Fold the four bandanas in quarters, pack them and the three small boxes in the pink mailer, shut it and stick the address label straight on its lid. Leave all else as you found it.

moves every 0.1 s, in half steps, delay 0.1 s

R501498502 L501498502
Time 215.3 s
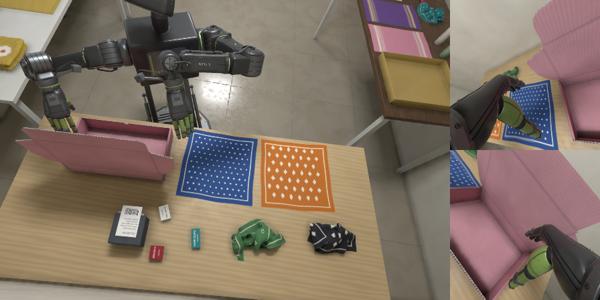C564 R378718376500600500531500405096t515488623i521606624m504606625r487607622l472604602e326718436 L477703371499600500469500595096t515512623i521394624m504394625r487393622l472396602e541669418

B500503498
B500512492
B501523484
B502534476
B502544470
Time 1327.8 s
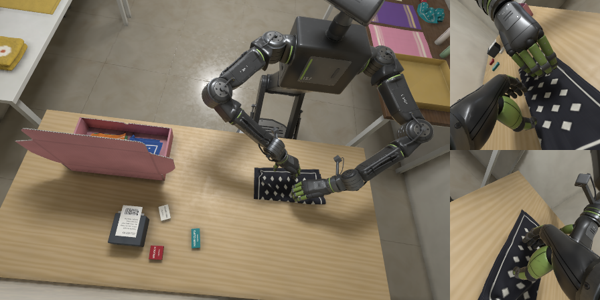C564 R597757350499599490600500495060t515509625i521584626m504584625r487584622l473586609e513678387 L611758323495599490600504496060t515491624i521416625m504416625r487415622l472413609e696687364

R537504500497500499500 L469504501497502495500
R520502503 L485504506
hold
hold
hold
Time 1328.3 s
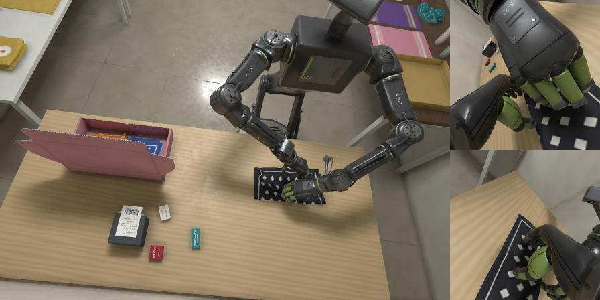C564 R605758350499599488600500495060t515509625i521584626m504584625r487584622l473586609e519677382 L604759323499599488600500495060t515491624i521416625m504416625r487415622l472413609e687686362

hold
R501506502t500501500i500501500r500499500l500498500 L500504500t500498500r500502500l500502500
R501512502t500506500i500498500m500499500 L498512501t500493500i500503500m500501500
R499520503t500502500m500498500l500499500 L497520504t500499500i500501500m500501500
R498524501t500506500 L497522504t500495500i500503500m500502500
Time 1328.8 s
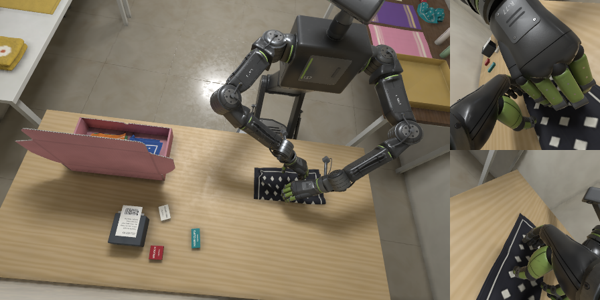C564 R605761350499599488600500495056t515513625i521583626m504583625r487584622l473585609e520679382 L603762323499599488600500495055t515487624i521417625m504416625r487417622l472415609e687688362

R498526501t500499500 L497524504t500502500i500501500
R499524503 L497524502
R499520503 L498520501i500499500
R499512503 L499512503
R499504503 L499504503
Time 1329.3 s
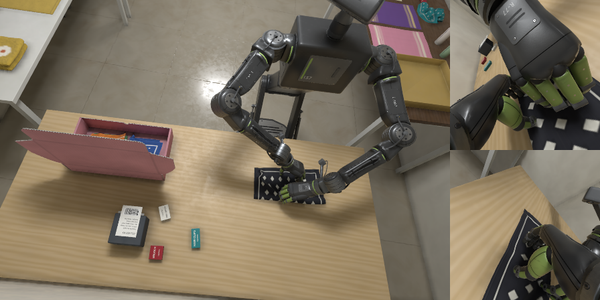C564 R604767350499599488600500495055t515512625i521583626m504582625r487583622l473585609e520683382 L603768323499599488600500495056t515488624i521418625m504418625r487417622l472415609e685692363

hold
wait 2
R501500502
R503504501 L501502502
R503506501 L501506502
R501506502 L501506502
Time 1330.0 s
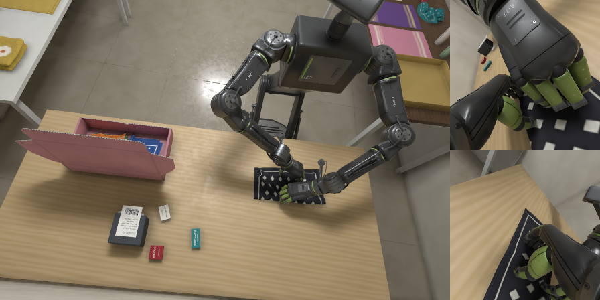C564 R604769350499599488600500495055t515512625i521583626m504582625r487583622l473585609e521684382 L602769323499599488600500495056t515489624i521418625m504418625r487417622l472415609e684693363

R501506502 L503506501
R500508500
L503506501
hold
Ri501501500 L503508501
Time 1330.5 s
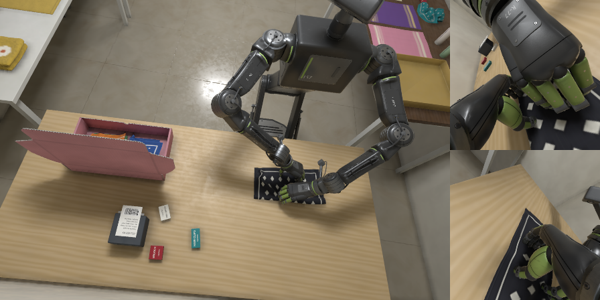C564 R605769349500599488600499495055t515512625i521581625m504582625r487583622l473585609e521685382 L602769323498599488600501495056t515489624i521418625m504418625r487417622l472415609e684694363

hold
Ri501502500
hold
Ri500502500
hold
R497506504500498500500 L503506501499500498500
Ri500502501
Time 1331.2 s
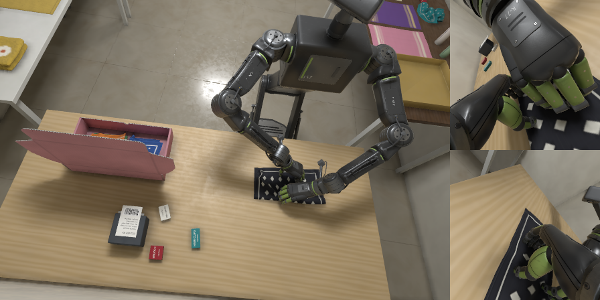C564 R605769349501599488600498495055t515512625i521582625m504582625r487583622l473585609e520685382 L602770323498599488600502495056t515489624i521418625m504418625r487417622l472415609e684694363

R498508501t500499500 Li500498501
hold
R499506503i500502500
Rt499499500 L503508501
hold
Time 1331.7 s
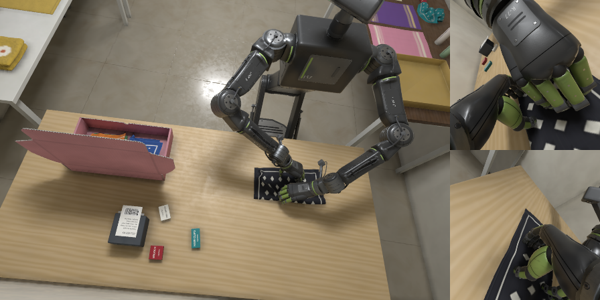C564 R605769349501599488600498495055t515512624i521582625m504582625r487583622l473585609e520685383 L602769322497599488600502495056t515489624i521418626m504418625r487417622l472415609e684694363

hold
Ri500503500 L504508503499500498500i499498500
L504508503500500500500
R498506501 Li500497500
L503506501500500500500
Rt500498500 Li500498499
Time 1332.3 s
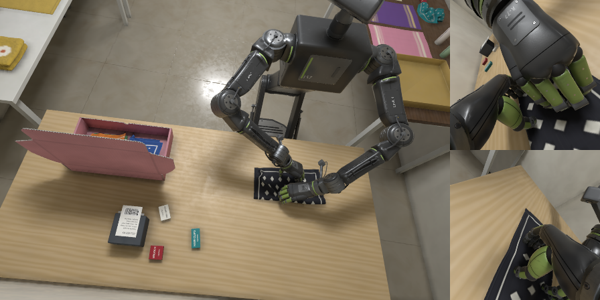C564 R605769349501599488600498495056t515512624i521582625m504582625r487583622l473585609e520685383 L602770322497599488600503495057t515489624i521417626m504418625r487417622l472415609e685695364

R499508503
Li500500499
Lt500499500i500502500
Ri501502501 L504506503
hold
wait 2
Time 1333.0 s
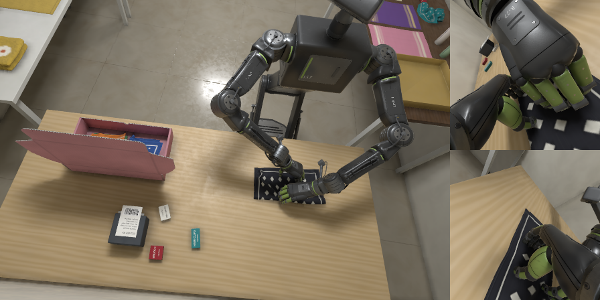C564 R605769349502599488600498495057t515511624i521582626m504582625r487583622l473585609e520686383 L602770322497599488600502495056t515489624i521417625m504418625r487417622l472415609e685694363

Rt500504500i500497500m500495500r500495500l500496500 Lt500495501i501505501m500505500r500505500l500504500
R499508503t500505500i500495500l500495500 Lt500495500
R499508503501500502500m500495500r500495500 L504508503500500500500i500505500m500505500r500505500l500504500
Rt500505500i500495500m500495500r500495500l500496500 Lt500495500i500505500m500505500r500505500l500504500
Ri500495500m500495500r500495500l500496500 L502508503501500497500t500495500i500505500m500505500r500505500l500504500
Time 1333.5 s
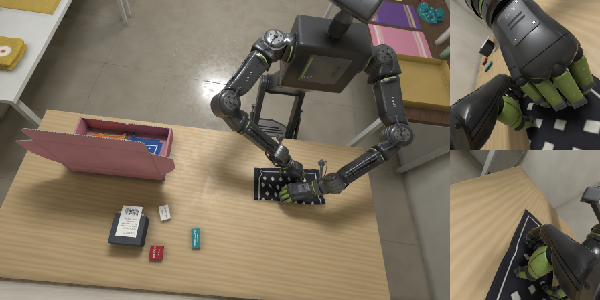C564 R605769349502599488600497495051t514513624i521581626m504578625r487579622l473580609e520686383 L602769322497599487600502495050t515486624i521420626m504423625r487422622l473419609e685694364

Rt501505500m500495500r500494500l500496500 Li500505500m500505500r500505500l500504500
Rt501505500i500495500m500495500r500494500l500496500 Lt500495500i500506500m500505500r500505500l500504500
R497510502t501505500m500495500r500494500l500496500 L505510502t500496500i500506500m500505500r500505500l500504500
Rt501505500i500494500m500495500r500494500l500495500 Lt500495500i500506500m500505500r500505500l500504500
R497508502t501505500m500495500r500494500l500495500 Lt500495500i500506500m500505500r500505500l500504500
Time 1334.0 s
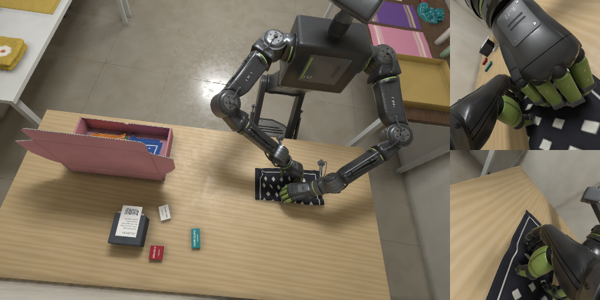C564 R605769349502599488600497495042t514517624i521580626m504569625r487569622l473573609e520686383 L602769322497599488600502495039t515482625i521425626m504431625r487431622l473426609e684694363

Rt501505500m500495500r500494500l500495500 Lt500495500i500507500m500505500r500505500l500504500
Rt501505500i500500499m500495500r500494500l500495500 Lt501494500i500507500m500505500r500505500l500505500
Rt500506500m500495500r500494500l500495500 Lt501494500i500508500m500505500r500505500l500505500
Rt500506500m500495500r500494500l500495500 L505508504t500494500i500508500m500505500r500505500l500505500
R499508503500500500500t500506500m500495500r500494500l500495500 L506510503t500494500i500508499m500505500r500505500l500505500
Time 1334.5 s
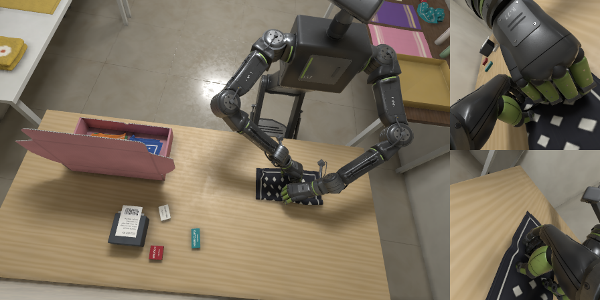C564 R604769349501599488600498495032t515523625i521579625m504561626r487560622l472565609e520686383 L602769322497599488600503495025t515475625i520431626m504439626r487438622l472433609e684694363

R500508504t500506500m500495500r500494499l500495500 Lt500494500i501509499m500506500r500506500l500506500
Rt500507500m500494500r500494499l500495500 Lt500494500i501508499m500506500r500506500l500506500
Rt501507500m500494500r500494500l500494500 Lt500493500i500506500m500506500r500506500l500506500
Rt501508499m500494499r500495500l500494500 Lt500493500i500506500m500506500r500506500l500506500
R502506503t502509499m500494499r500496500l500494500 Lt500492499i500507499m500506499r500506500l500506500
